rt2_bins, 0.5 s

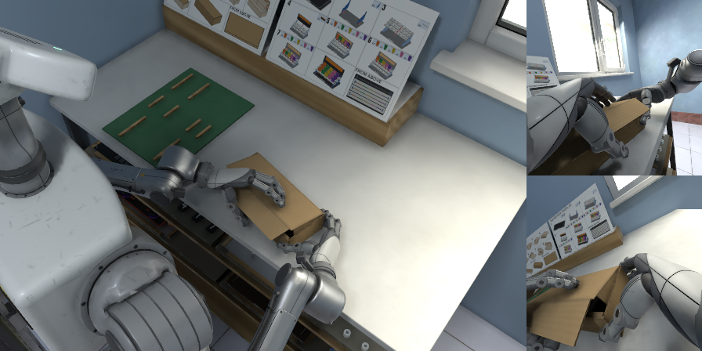R 528 -81 816, 11 89 -45, 99 -11 2, 104, tips 9 -10 131, 24 122 128, 7 120 129, -11 120 127. L 480 5 846, 12 -73 -67, -71 42 -57, 90, tips 10 2 134, 25 -105 135, 7 -105 136, -11 -106 131. Base. Camera -24 -508 1854, 45 45 -77, 72 -69 1

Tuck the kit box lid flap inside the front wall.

0 128 128 128 128 128 128 8 128 128 128 128 128 128 128 128 128 128 128 128 134 123 141 154 132 114 28 128 129 128 128 128 128 128 128 128 128 129 128 128 128 128
